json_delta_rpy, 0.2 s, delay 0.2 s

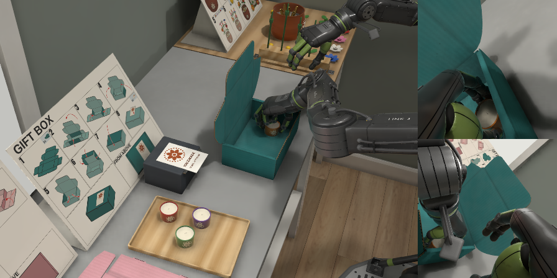R 508 -165 191, 31 18 -93, 57 75 34, 60, tips 15 10 124, 24 84 125, 6 84 125, -10 41 66, -22 39 59. L 549 -64 26, 7 1 -100, -100 -1 -7, 38, tips 15 -21 124, 24 -73 125, 6 -73 125, -10 -43 56, -22 -42 51. Base. Camera 265 1055 948, 30 -70 -65, -91 -41 1

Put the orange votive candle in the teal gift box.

{"right": {"position": {"x": 0.5, "y": 0.1, "z": -0.2}}, "left": {"position": {"x": 0.4, "y": 0.1, "z": -0.3}, "grip": 0.51, "thumb": {"thumb_x": -0.1, "thumb_y": 3.7, "thumb_z": -0.1}, "index": {"index_x": 0.2, "index_y": -4.0, "index_z": -0.1}, "middle": {"middle_x": 0.0, "middle_y": -4.0, "middle_z": -0.1}}}
